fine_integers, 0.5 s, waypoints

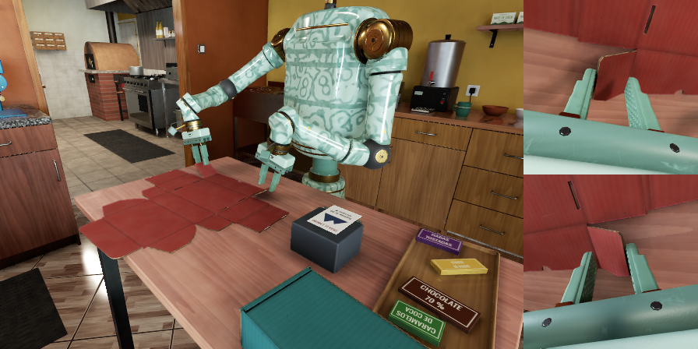R 454 -174 50, -9 26 -96, 33 -90 -27, 36. L 343 115 50, 9 -25 -96, 33 -91 27, 35. Base. Camera 788 832 414, -47 -80 -37, -86 50 2
45370,-17379,5032,-28258,-5021,597,3551,34313,11489,4954,28331,4976,735,3522,0,0,0

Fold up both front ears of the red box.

36531,-15880,4912,-28642,-963,134,3523,33866,14741,4875,28700,991,94,3500,-15,17,0
